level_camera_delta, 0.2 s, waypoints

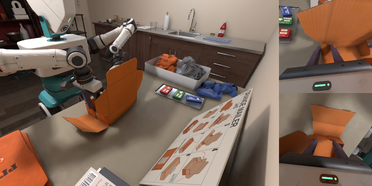R -196 412 456, 6 99 8, -85 1 53, 64. L -37 421 619, 45 74 -50, -53 -22 -81, 45. Base. Camera 495, 1 57 82, 100 -2 0

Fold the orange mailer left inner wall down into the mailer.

R500508500500500501501 L501512501505498485493
